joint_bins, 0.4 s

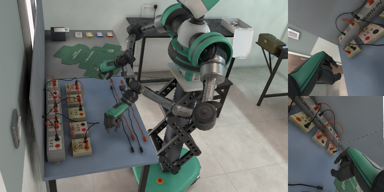R joints 51 43 -77 120 10 -102 71, 435 -168 128, 4 -37 -93, 98 -16 11, 9, tips 15 30 124, 15 64 125, 6 43 74, -10 40 66, -21 39 59. L joints 34 55 -52 118 10 -87 58, 470 279 133, 4 36 -93, -98 -19 -11, 9, tips 15 -30 125, 16 -65 126, 7 -44 74, -10 -40 66, -22 -39 60. Torso joints 341. Base. Camera 677 1140 972, -29 -76 -58, -95 28 12

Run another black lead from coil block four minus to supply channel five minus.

121 131 95 125 98 111 108 24 128 128 128 128 128 128 128 128 128 128 128 128 128 128 128 111 127 92 139 78 98 117 26 128 128 128 128 128 128 128 128 128 128 128 128 128 128 128 128 128 128 128
